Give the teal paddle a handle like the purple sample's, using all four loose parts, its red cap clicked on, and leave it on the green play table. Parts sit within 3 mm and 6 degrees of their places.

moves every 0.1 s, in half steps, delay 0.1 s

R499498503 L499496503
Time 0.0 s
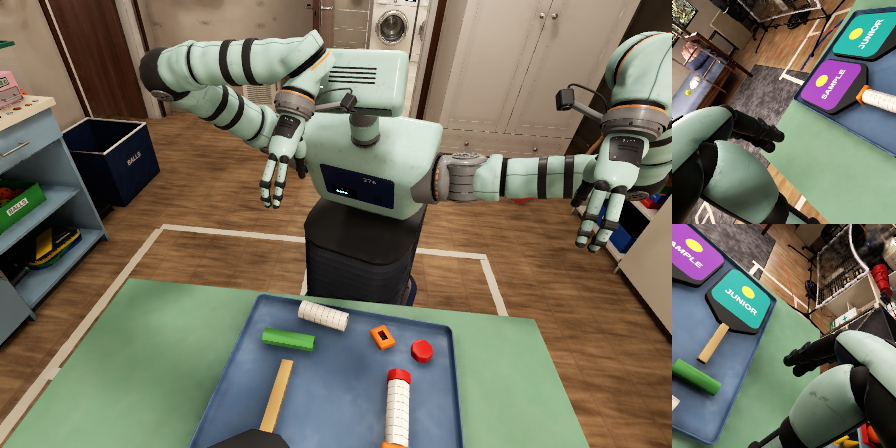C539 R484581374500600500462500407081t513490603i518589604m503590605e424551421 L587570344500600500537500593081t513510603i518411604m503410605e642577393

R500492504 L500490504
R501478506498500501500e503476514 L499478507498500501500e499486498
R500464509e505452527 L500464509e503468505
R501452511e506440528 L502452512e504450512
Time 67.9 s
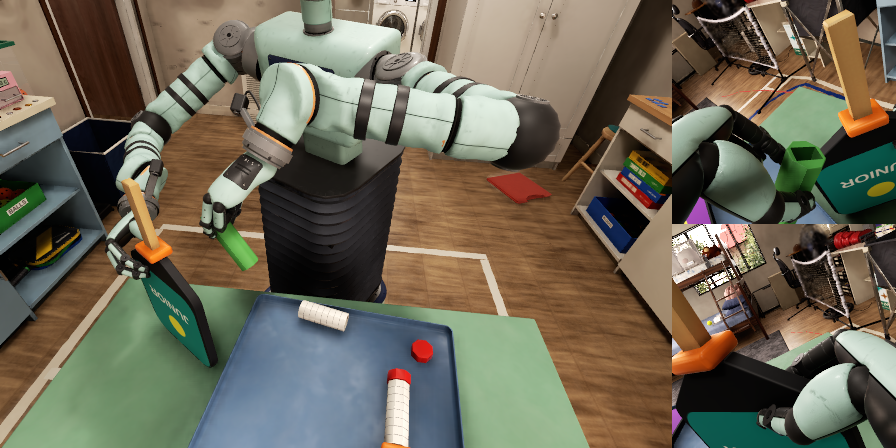C539 R431604348575534443439500421008t513528604i517548605m503549605e387597461 L464577344469594514542500591012t513478604i514444605m505463553e561545356

L480412497515510533500
L480412497517510532500
L478414498517510532500
L478416496517510532500t503482494m500500499
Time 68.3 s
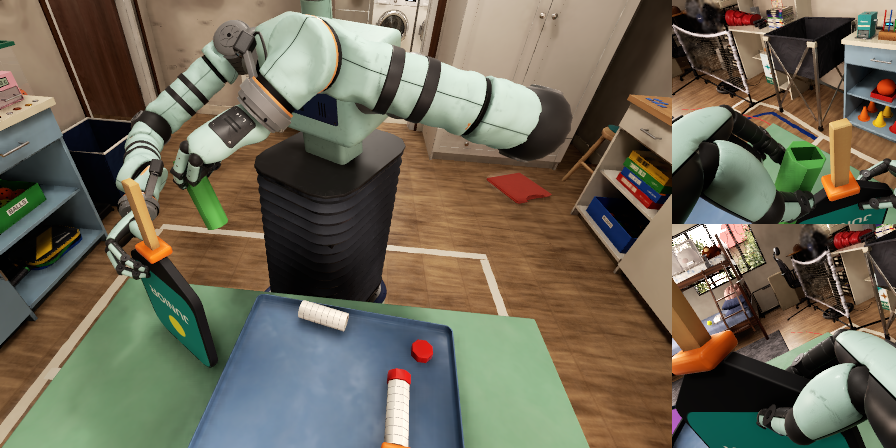C539 R431604348575534443439500421008t513528604i517548605m503549605e387597461 L459557344449581529549500587012t513478604i514444605m505463553e564542358

L469428496519512531500
L455446496518512529500
L445466495517510527500
L439484496518508525500
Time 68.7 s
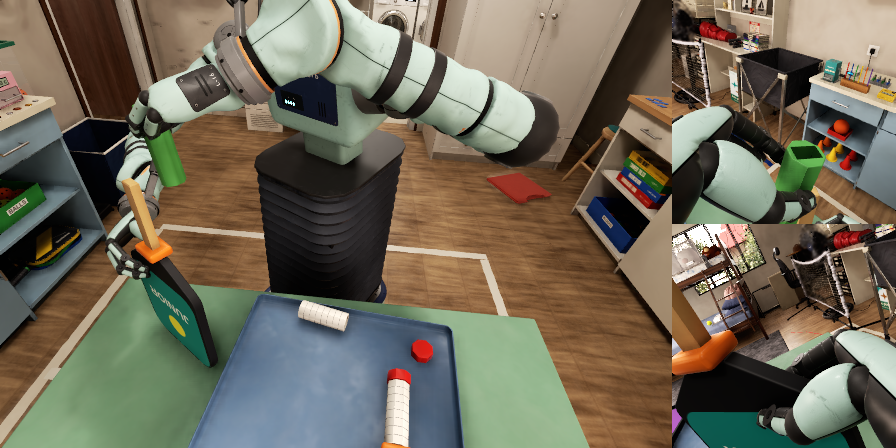C539 R431604348575534443439500421008t512528604i517548605m503549605e387597461 L450543343436563544557500582012t514478604i514444605m505463552e560544356

L446498497515506519500
L463502499507504514500
L480500501504502507500
L492498502502500504500
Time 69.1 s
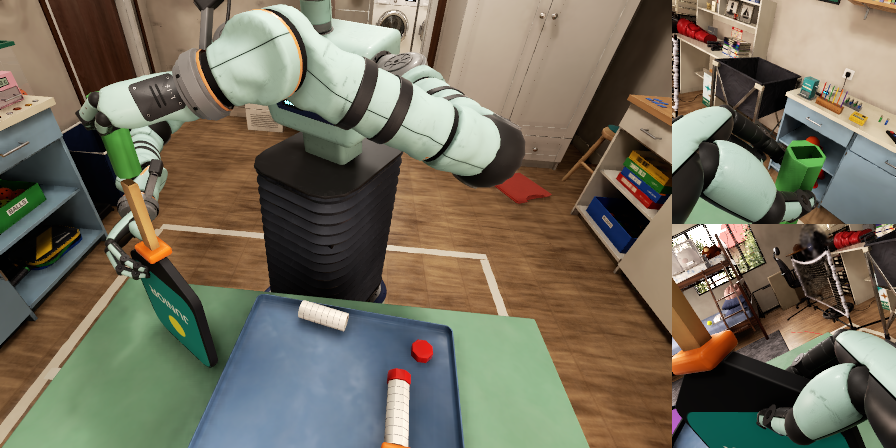C539 R431604348575534443439500421008t513528604i517548605m503549605e387597461 L440542342431550552561500580012t514478604i514444605m505463552e551550353

hold
hold
hold
L499500503
L499502503499498498500
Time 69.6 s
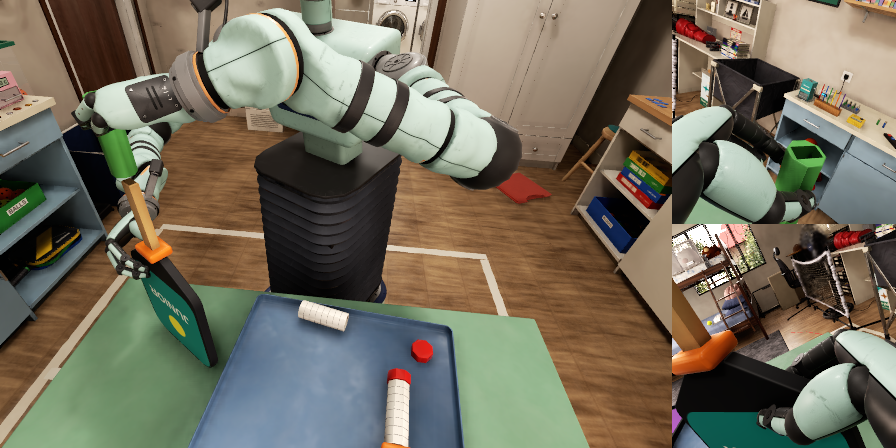C539 R431604348575534443439500421008t512528604i517548605m503549605e387597461 L439542342431549552560500580012t514478604i514444605m505463552e550551353

L499502503
L500504504499496498500
L502508504498496496500
L501508502
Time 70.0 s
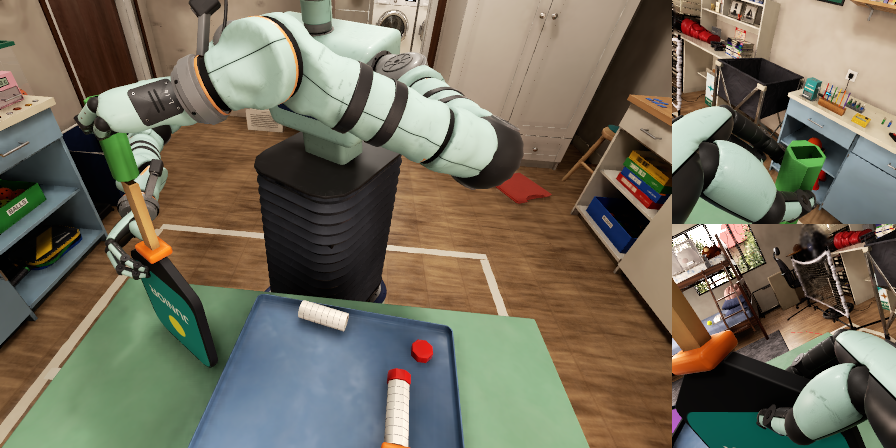C539 R431604348575534443439500421008t512528604i517548605m503549605e387597461 L439543343430551550558500581012t514478604i514444605m505463552e551550353

L498508501
L499508503
L501508502
L501508502
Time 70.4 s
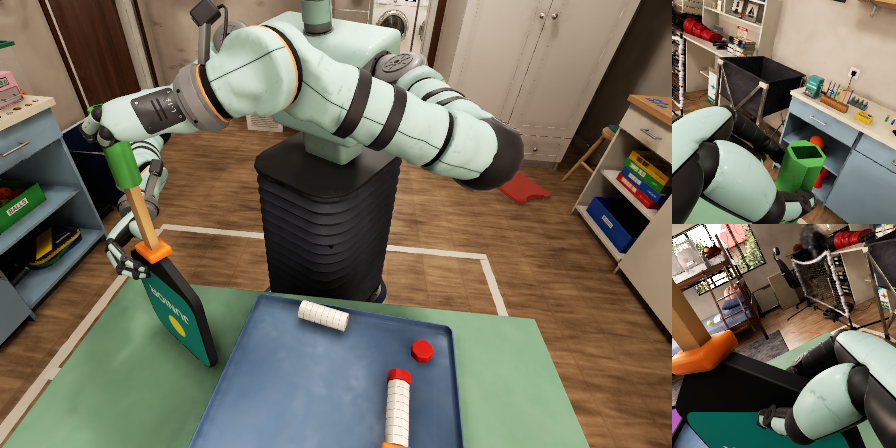C539 R431604348575534443439500421008t512528604i517548605m503549605e387597461 L439546342430551550558500581012t514478604i514444605m505463552e551551353

L499506503
L499504503
hold
hold
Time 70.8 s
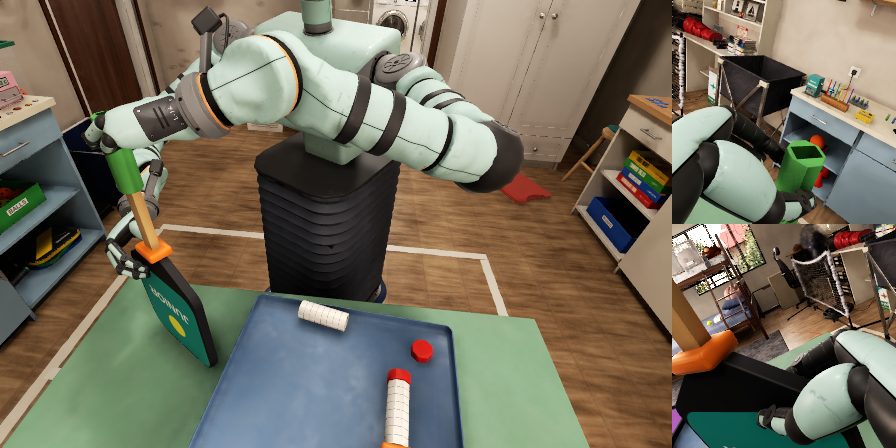C539 R431604348575534443439500421008t512528604i517548605m503549605e387597461 L439547342430551550558500581012t514478604i514444605m505463552e552552353

hold
L501504502
L501510502499498498500
L499520503
Rt502533483 L499532503
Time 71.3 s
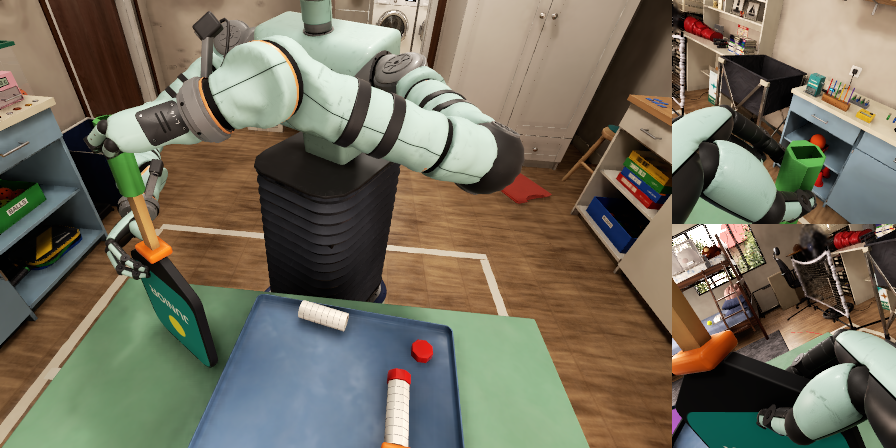C539 R431604348575534443439500421008t512528604i517548605m503549605e387597461 L440549342430552550558500582012t514478604i514444605m505463552e552553353

L501542502
L501546502
L501548502
L500548500
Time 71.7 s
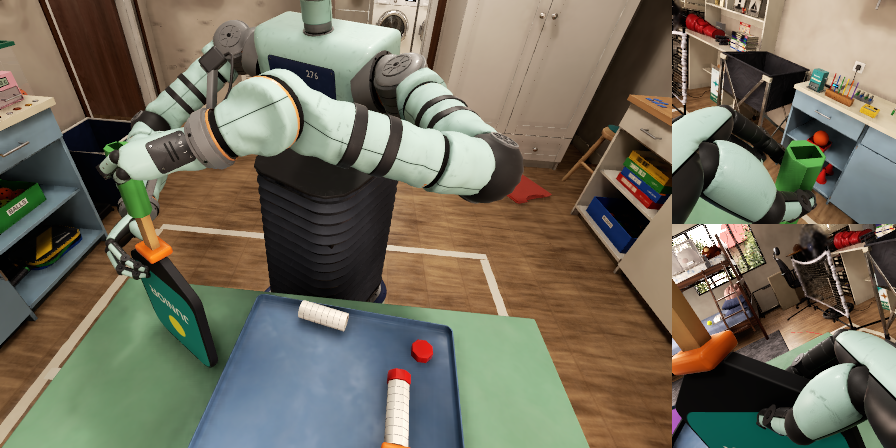C539 R431604348575534443439500421008t513528604i517548605m503549605e387597461 L440559343430552549558500582012t514478604i514444605m505463552e554559354

L498544501
L499540503
L501530502
L501520502
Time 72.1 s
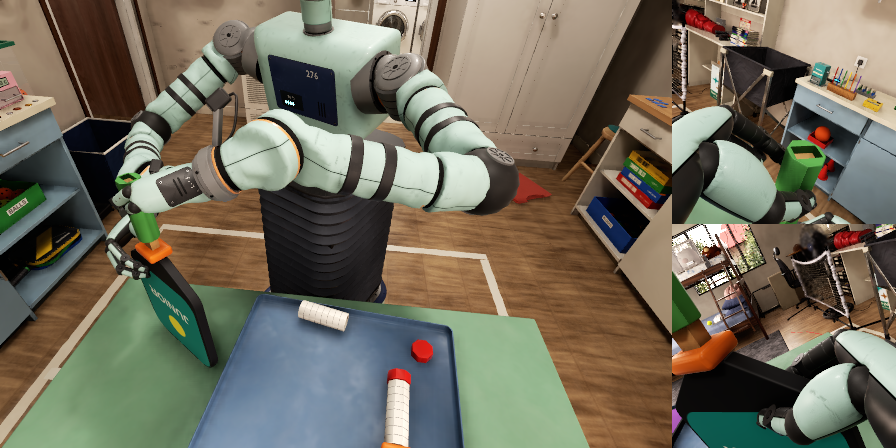C539 R431604348575534443439500421008t513528604i517548605m503549606e387597461 L439568342430552549558500582012t514478604i514444605m505463552e554563354

L499512503
L499504503
hold
hold
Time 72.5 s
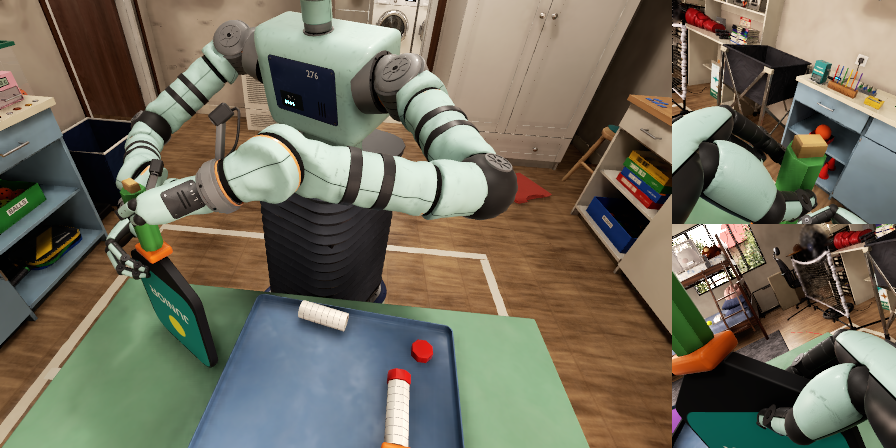C539 R431604348575534443439500421008t513528604i517548605m503549606e387597461 L439572342430552549558500582012t515478604i514444605m505463552e555564355

Lt501491498i500510498
Lt499500500i500501500
Lt500501500i500499500
Lt500501500i501499500
Lt500502500i500498500
Lt500502500i500498500
Lt499509500i499491500m500501504
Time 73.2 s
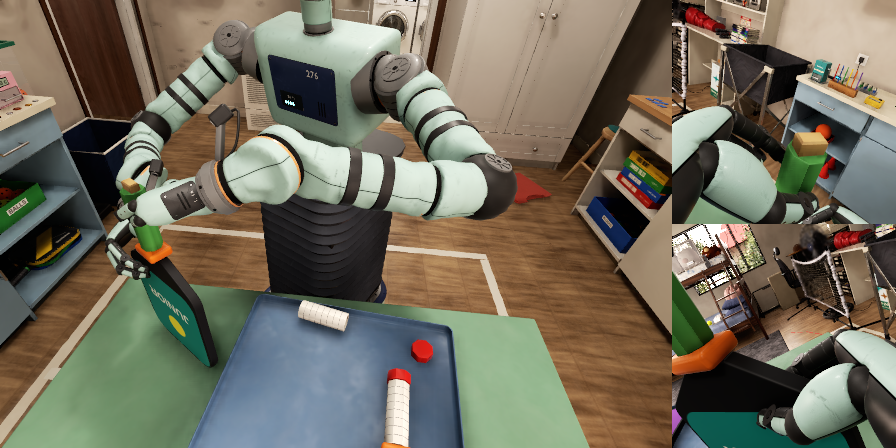C539 R431604348575534443439500421008t513528604i517548605m503549606e387597461 L439572342430552549558500582016t514481604i514441606m505463552e555564355

Lt499509500i499491500m500501506
Lm500501506
Lt499504500m500500505
Lm500500504
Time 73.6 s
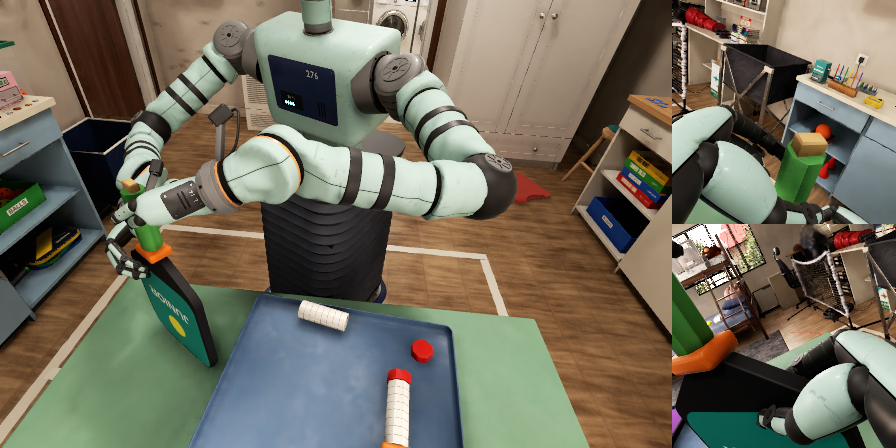C539 R431604348575534443439500421008t513528604i517548605m503549606e387597461 L439572342430552549558500582028t513489604i513432606m505464558e555564355

Li499499500
L504494500
L511490494499500498500m500500501
L522490491495498496500
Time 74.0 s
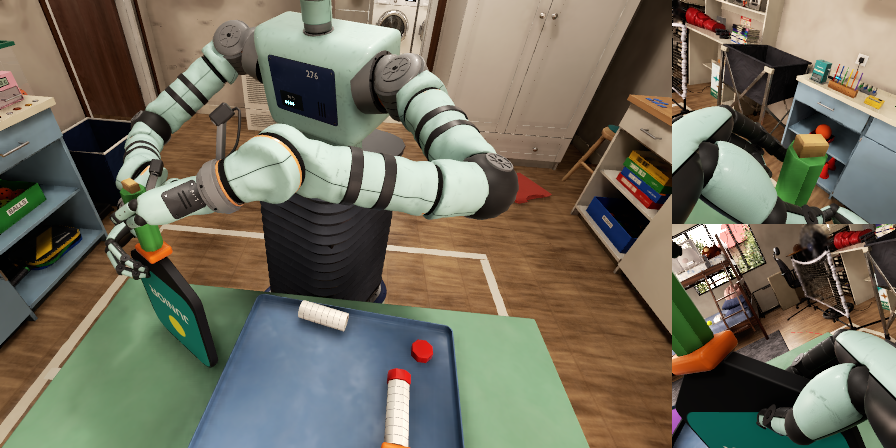C539 R431604348575534443439500421008t513528604i517548605m503549606e387597461 L440571342430552549558500582030t513490604i513432606m505464562e555564355

L536492490493496490500
L545506495489496483500
L549526503485494476500
L551542511482492471500
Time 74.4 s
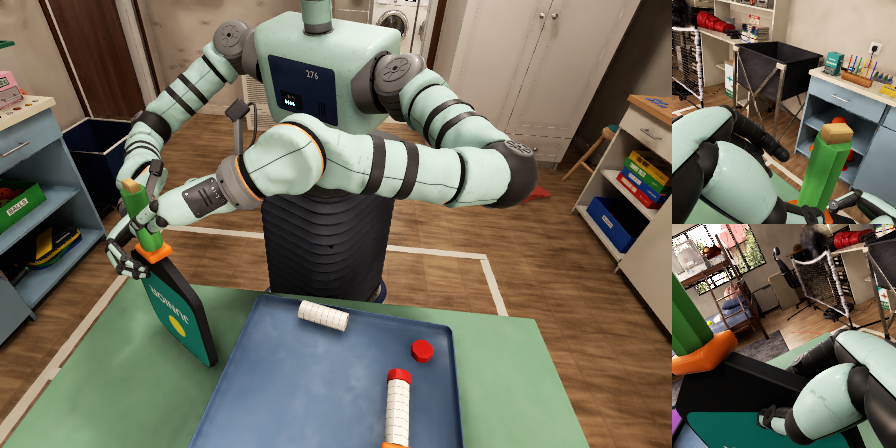C539 R431604348575534443439500421008t513528604i517548605m503549606e387597461 L449573340435562543555500583030t513491604i512432606m505464562e561560356

L551552516481492469500
L549560520482492471500
L550560521484492470500
L550560521483492468500
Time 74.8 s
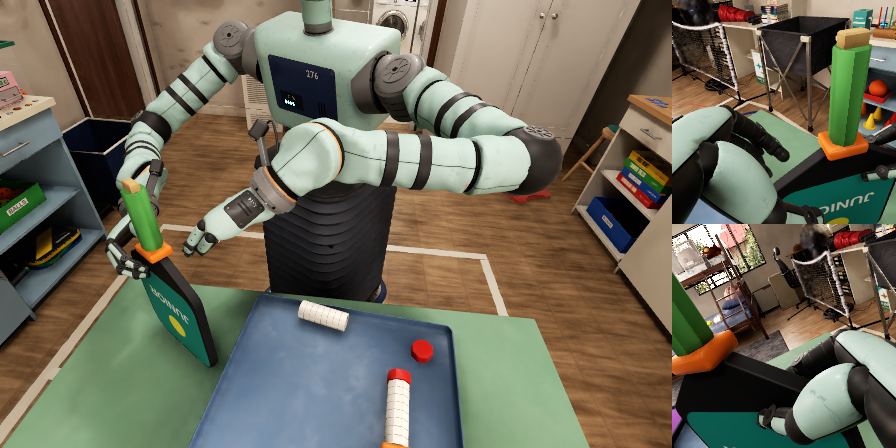C539 R431604348575534443439500421008t513528604i517548605m503549606e387597461 L462588343450582528549500587030t513491604i512432606m505464562e570555359

L548560522483494468500
L547560520485494467500
L549562520485492467500
L549562520485492467500
